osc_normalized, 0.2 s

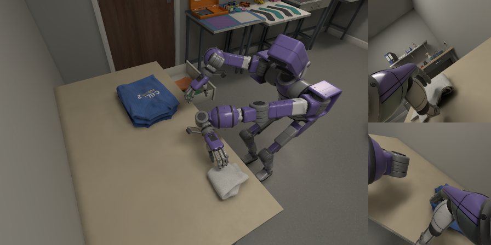R 592 -179 933, 0 0 -100, 100 0 0, 96, tips 15 -12 123, 21 102 125, 4 106 125, -12 107 121. L 701 182 850, 5 57 -82, -6 -82 -57, 62, tips 15 -8 124, 21 -85 126, 4 -85 125, -13 -86 122. Base. Camera 1107 576 1697, -34 -59 -73, -88 48 2

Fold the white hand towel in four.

[0.000, 0.000, 0.000, 0.000, 0.000, 0.000, -1.00, 0.000, 0.000, 0.000, 0.000, 0.000, 0.000, 0.000, 0.000, 0.000, 0.000, 0.000, 0.000, 0.000, 0.000, 0.000, 0.000, 0.000, -0.007, -0.29, 0.000, 0.000, 0.000, 0.000, 0.000, 0.000, 0.000, 0.000, 0.000, 0.000, 0.000, 0.000, 0.000, 0.000, 0.000]
